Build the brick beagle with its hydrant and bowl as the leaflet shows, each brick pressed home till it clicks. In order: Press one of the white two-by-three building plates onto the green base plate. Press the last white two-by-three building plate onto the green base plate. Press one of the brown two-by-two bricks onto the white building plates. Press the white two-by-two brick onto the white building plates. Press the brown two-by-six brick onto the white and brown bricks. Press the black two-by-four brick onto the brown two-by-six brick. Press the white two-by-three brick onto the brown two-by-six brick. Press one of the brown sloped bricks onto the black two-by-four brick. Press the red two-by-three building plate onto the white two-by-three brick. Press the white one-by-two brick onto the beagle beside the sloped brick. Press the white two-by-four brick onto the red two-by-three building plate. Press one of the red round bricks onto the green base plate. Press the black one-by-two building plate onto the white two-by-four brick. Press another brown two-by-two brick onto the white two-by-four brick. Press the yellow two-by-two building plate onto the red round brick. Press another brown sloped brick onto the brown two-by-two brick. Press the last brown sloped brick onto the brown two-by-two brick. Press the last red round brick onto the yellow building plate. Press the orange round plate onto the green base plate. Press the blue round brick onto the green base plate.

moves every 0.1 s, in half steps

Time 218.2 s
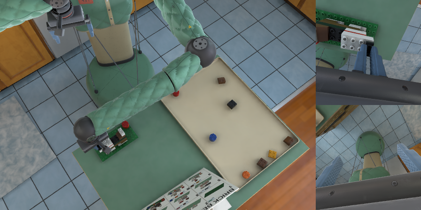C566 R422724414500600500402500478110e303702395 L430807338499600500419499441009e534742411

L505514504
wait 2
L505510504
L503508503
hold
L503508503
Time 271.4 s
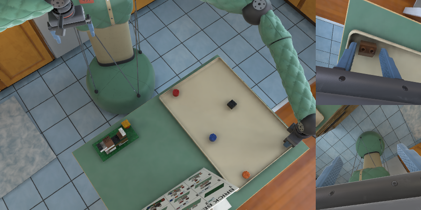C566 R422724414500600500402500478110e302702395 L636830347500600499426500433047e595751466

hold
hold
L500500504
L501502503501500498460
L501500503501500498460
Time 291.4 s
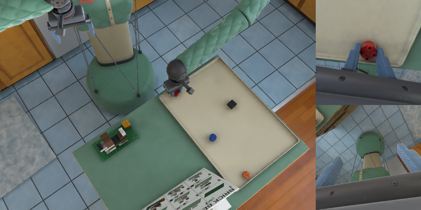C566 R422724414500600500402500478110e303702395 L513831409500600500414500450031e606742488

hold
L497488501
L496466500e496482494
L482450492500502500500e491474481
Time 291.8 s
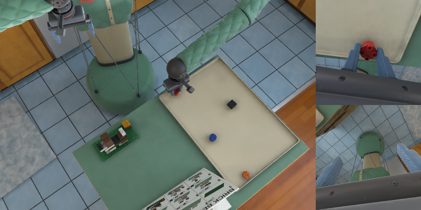C566 R422724414500600500402500478110e302702395 L513826409500600500414500450031e606741488

L460446477500510500500e478472453
L437452460500518500500e466472425
L420464449500526500500e451474403
L409476444500532500500e441478392
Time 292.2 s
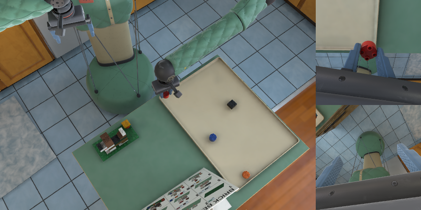C566 R422724414500600500402500478110e302702395 L499817399500600501407500464031e599734475

L407484443498534499500e438486395
L404486439497536501500e432486397
L406488440499536502500
L405488442500536500500
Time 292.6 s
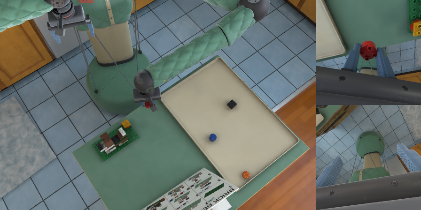C566 R422724414500600500402500478110e303702395 L479814386500600501401500490031e585731453

L409490444500536500500
L409494444497534501500e422496419
L413502445497530501500
L428514455500520500500
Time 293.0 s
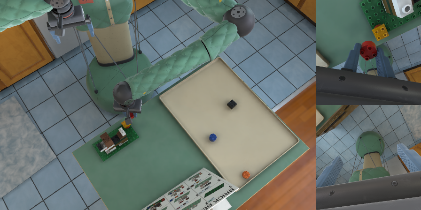C566 R422724414500600500402500478110e303702395 L462813375500600500401500511031e569730436

L449530468500512500500
L472536483
L489532495
L499524502
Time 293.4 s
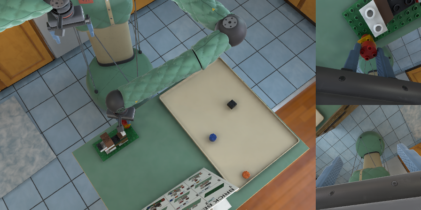C566 R422724414500600500402500478110e302702395 L455820370500600500401500517031e562735429

L503516503
hold
L501504503
Le494500495
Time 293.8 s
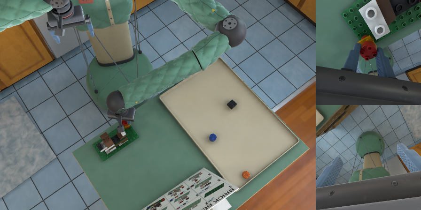C566 R422724414500600500402500478110e302702395 L455821370500600500401500517031e562736429

hold
hold
L501502503500502500500
L504504502
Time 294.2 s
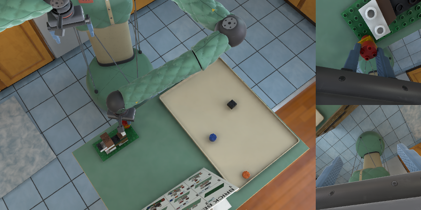C566 R422724414500600500402500478110e302702395 L455822370500600500402500517031e562735428

hold
L501504503
L499506502
L499506502
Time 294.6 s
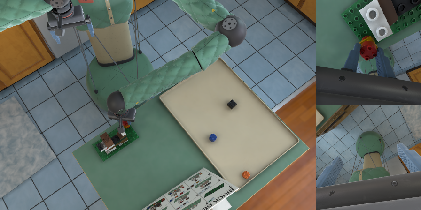C566 R422724414500600500402500478110e302702395 L455823370500600500402500517031e562736428

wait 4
L503502503
hold
hold
hold
L501506503
L501510503
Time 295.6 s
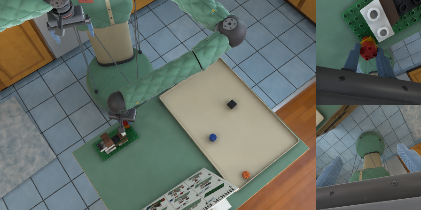C566 R422724414500600500402500478110e302702395 L455823370500600500402500517031e562736429

L501512503
L501516503
hold
L501510503
L501504503
L500498504
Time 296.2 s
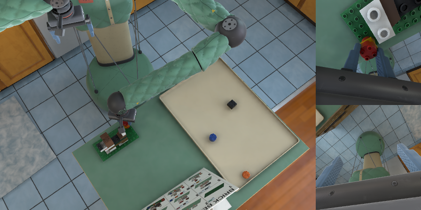C566 R422724414500600500402500478110e302702395 L455824370500600500402500517031e562737428

hold
L501498503
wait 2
L501500503500500500510
hold
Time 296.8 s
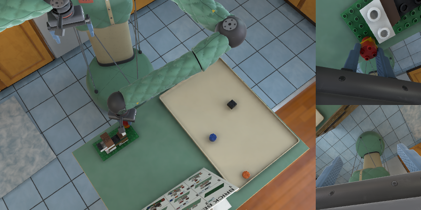C566 R422724414500600500402500478110e302702395 L456823370500600501402500517031e562737429

hold
L499500502
L499496502
L504478500
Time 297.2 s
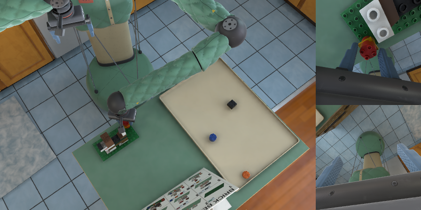C566 R422724414500600500402500478110e302702395 L456823370500600501402500517041e562737429

L512460497500502500500e504482506
L537460486502510501500e515480516
L564468474504522500500
L587482467508534497500
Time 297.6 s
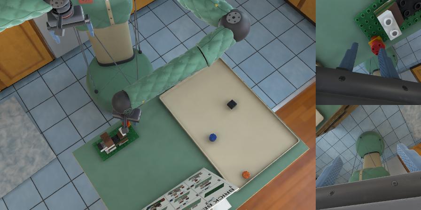C566 R422724414500600500402500478110e302702395 L463815367500600502403500526041e566733433

L596494462509542495506
L600500459509548495500e518508515
L600502459510552493500e516504514
L602504458510556492500e509502509
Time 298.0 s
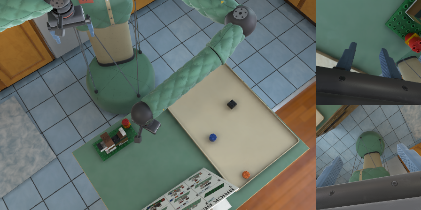C566 R422724414500600500402500478110e302702395 L485814358506599508418500558047e572733438

L600506459509556491500e505504504
L600502458507556490500e505502504
L600502459505556489500
L595502460506556487500
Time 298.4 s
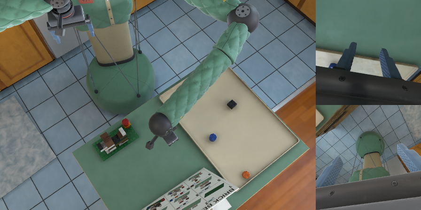C566 R422724414500600500402500478110e302702395 L506815349516598510448500586047e575733440

L599504457504558486500e498496499
L594502457502558486500
L591502458502558486500
L595502455499558487500
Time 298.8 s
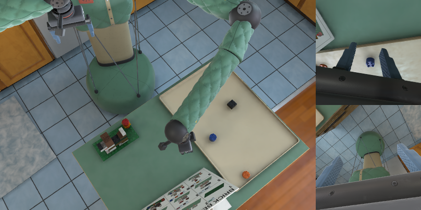C566 R422724414500600500402500478110e302702395 L528816339528596504489499599047e577732442

L593502454497556488500e507500508
L598502454498558486500e510500511
L597502451495558487500e512504512
L595504451494556489500
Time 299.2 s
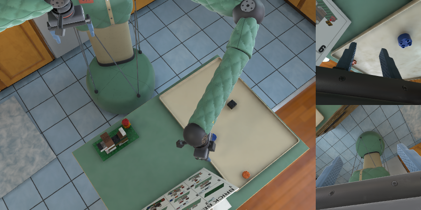C566 R422724414500600500402500478110e302702395 L549816329535593489531499595047e580732447

L595502451492554488500
L595502451492552490500
L595502451492552490500e515520516
L589506453491548491500e509518509
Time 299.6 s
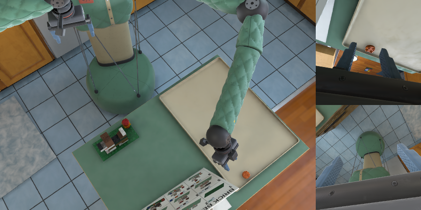C566 R422724414500600500402500478110e302702395 L570817318535589472565499576047e585735452

L581508456490540493500
L566514466493526497500
L551520475496514498500
L526524486
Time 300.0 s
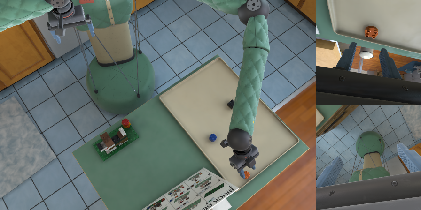C566 R422724414500600500402500478110e302702395 L585820311530587461580499560047e587739454

L507522494
L497512501
L497506503498500499500
hold
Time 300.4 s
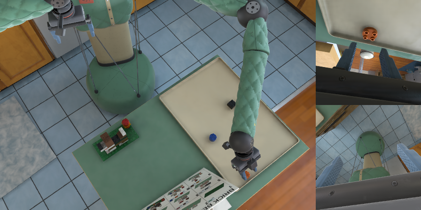C566 R422724414500600500402500478110e302702395 L587823310530587461580500560047e587741453

hold
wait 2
L496498500
hold
L495498502
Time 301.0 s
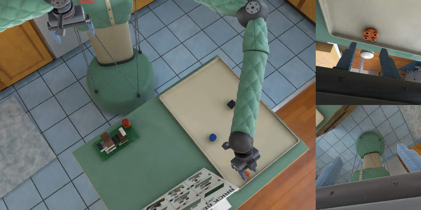C566 R422724414500600500402500478110e302702395 L586823310530587460580500560047e587741453

L497498503
hold
hold
L499520502
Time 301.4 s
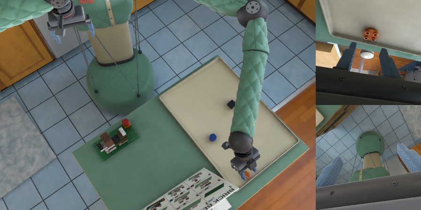C566 R422724414500600500402500478110e302702395 L586823310530587460580500560047e587741453

L499540502
L497538503e486522478
L497518501e486508483
L498508504
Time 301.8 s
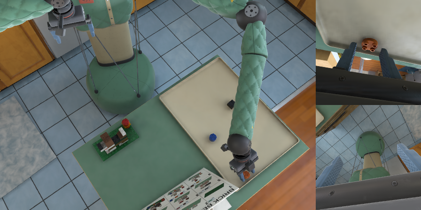C566 R422725414500600500402500478110e302702395 L586831310530587460580500560047e586743452

hold
L497496501
hold
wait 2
L497500501500498500460
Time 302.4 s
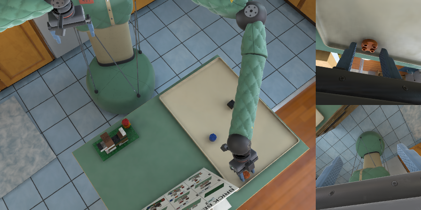C566 R422724414500600500402500478110e302702395 L586831310530587460580500560047e586744452

L497500501500498500460
L497500501500500500460
L499500502500500500460
L499500502500500500490
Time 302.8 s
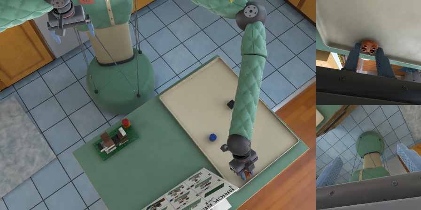C566 R422724414500600500402500478110e302702395 L586831310530587461579500561031e586744452

L497498501500500500490
L497494503498500499490
L496476505
L492456507
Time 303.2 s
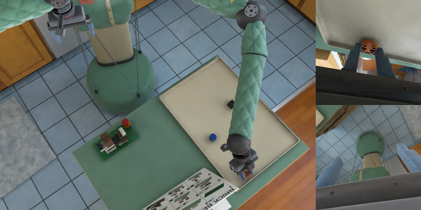C566 R422724414500600500402500478110e302702395 L586830310530587460579500561031e586743452

L471446515
L447448529
L425460541e502474505
L408472548502502501500e500472504
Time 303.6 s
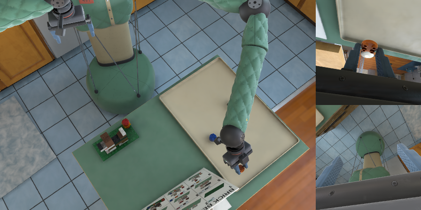C566 R422724414500600500402500478110e302702395 L576818315531586460579500561031e589737456

L404484551
L404492553
L402494552
L401492554
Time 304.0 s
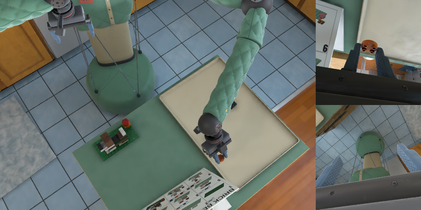C566 R422724414500600500402500478110e302702395 L555815326530587460580500560031e590733459

L401492554e487484485
L402494552
L402494552
L402492552500502500500
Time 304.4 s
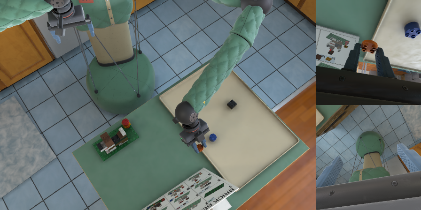C566 R422724414500600500402500478110e302702395 L534814337530587460580500560031e588730457

L402492552
L404494553e473488468
L402494552e470486464
L402492552e470488464
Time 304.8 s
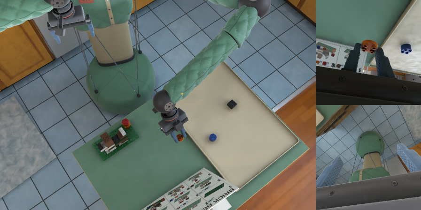C566 R422724414500600500402500478110e302702395 L514812347530586459580500559031e584727453

L399494553e467492461
L402494552502502501500e463492459
L401494550
L402494546
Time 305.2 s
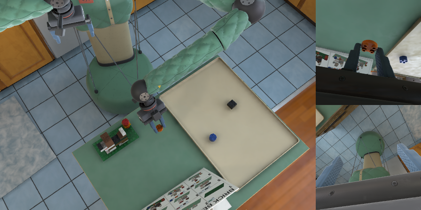C566 R422724414500600500402500478110e302702395 L492810358529587459581500559031e577725445

L401498543
L398500542e439496442
L397502535e430494440
L396504530
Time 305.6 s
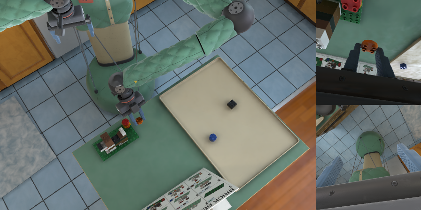C566 R422724414500600500402500478110e302702395 L470810366529587460581500559031e565723433

L394510520500502500500
L395512510
L392520497e406518436
L399528485e402520440
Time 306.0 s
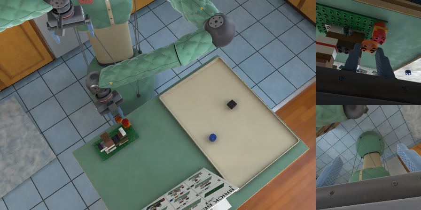C566 R422724414500600500402500478110e302702395 L447812368529587460581500558031e546725420

L417540469
L439548459
L476548456
L507542461
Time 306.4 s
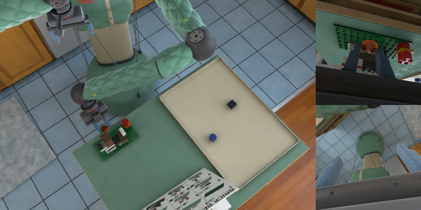C566 R421724414500600500402500478110e303702395 L434822359529587460581499558031e532732411

L518530471
L515520482
L508512493
L504508500
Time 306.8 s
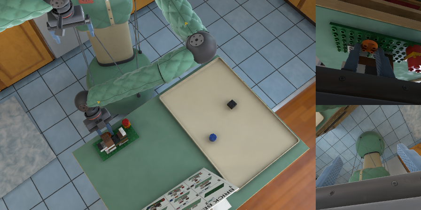C566 R422724414500600500402500478110e302702395 L436827355529587460582500558031e533735411

L502504501
hold
hold
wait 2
L503500503
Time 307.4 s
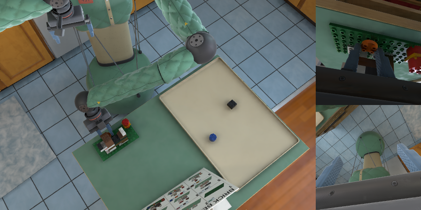C566 R422724414500600500402500478110e302702395 L436827354529587459582500558031e533735411

L505502504
L505502504
hold
hold
L504506502
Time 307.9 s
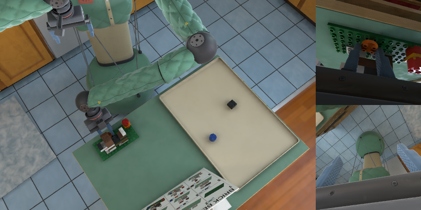C566 R422724414500600500402500478110e302702395 L437827355529587459582500558031e534736411

L504510502501500503500
L504510502
L503508503
L501506503
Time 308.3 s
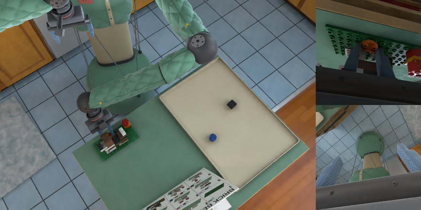C566 R422724414500600500402500478110e303702395 L437829355528587460582501558031e534737411

L501504503
L501504503
hold
hold
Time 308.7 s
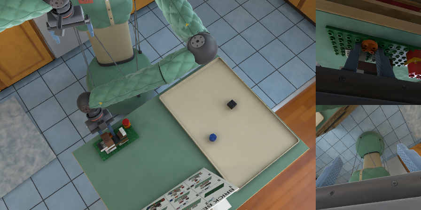C566 R422724414500600500402500478110e302702395 L437830355528587460582501558031e534737411

L501508503
L501512503
L501514503
L501514503
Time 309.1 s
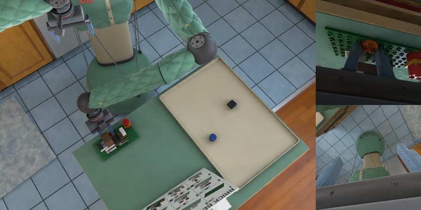C566 R422724414500600500402500478110e302702395 L437830355528587459582501558031e534738411

hold
hold
L501504503
L501500503
L501498503
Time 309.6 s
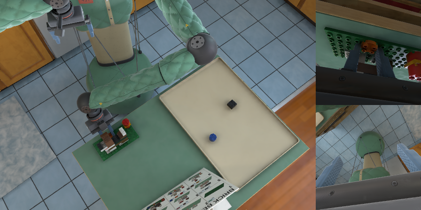C566 R422725414500600500402500478110e302702395 L437831355528587460582501558031e534738411

hold
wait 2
L502500501500500500510
hold
L501500503
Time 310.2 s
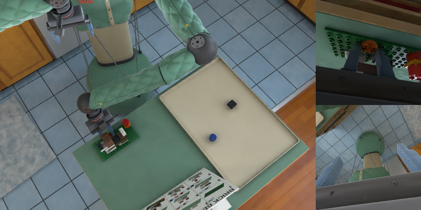C566 R422724414500600500402500478110e302702395 L437831355528587460582500558040e534738411

hold
L500496504
L499480513e499484502
L501462522
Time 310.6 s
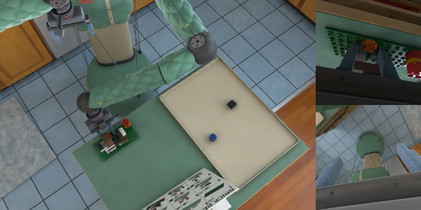C566 R422724414500600500402500478110e302702395 L437829355528587460582500558041e534736412

L519450531
L543446535
L566448539
L581450539500500500506
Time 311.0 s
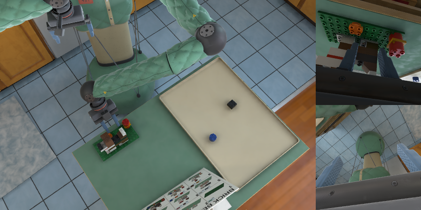C566 R422724414500600500402500478110e303702395 L445817362528587460582501558041e544729418

L590456538e582468557
L593460533500500500500
L598468527
L604476518
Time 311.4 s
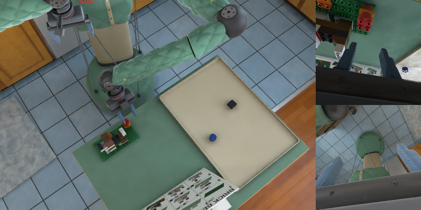C566 R422724414500600500402500478110e302702395 L465808369527587459582501558047e563723432

L605486510e578496570
L607492500499500497500e572498570
L604498494e566504567
L606504489e561516565
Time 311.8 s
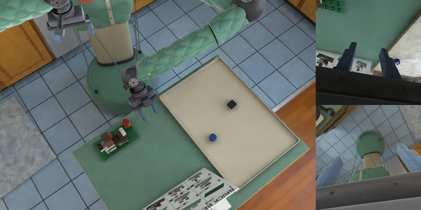C566 R422724414500600500402500478110e302702395 L488806370528587459582501557047e579722448

L602508483e555514562
L601516480e547518556
L601518475e542520552
L600518473e538520548
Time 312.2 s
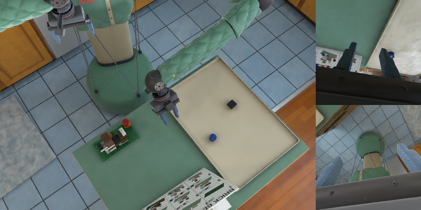C566 R422724414500600500402500478110e302702395 L510809365528587459582500557047e590726462

L598520472e528520539
L597522474e524520535
L598522472e524520535
L598522472e518518528
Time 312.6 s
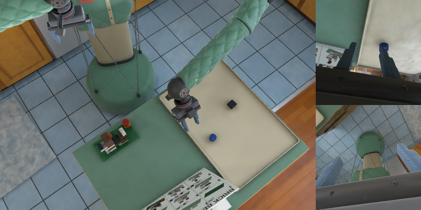C566 R422724414500600500402500478110e302702395 L529813360528587460582500557047e597730472

L593524474
L581526475498502499500
L564528480
L548530486
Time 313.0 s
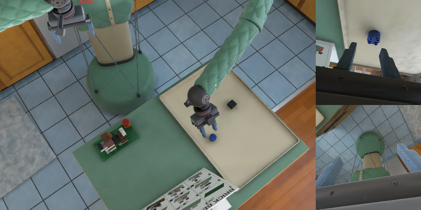C566 R422724414500600500402500478110e302702395 L550819354528587459582500557047e600734478

L525528494
L507524499
L497512501
hold
